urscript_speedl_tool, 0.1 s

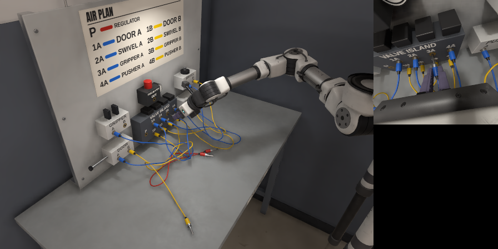R -40 626 959, -56 73 38, 56 1 83, 12. Base. Camera 1576, 0 57 82, 100 0 0

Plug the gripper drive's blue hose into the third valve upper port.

speedl(in_tool([0.046, 0.004, 0.047, 0.00, 0.00, 0.00]), a=5)
rq_move(255)
set_base([0.000, 0.000, 0.00])
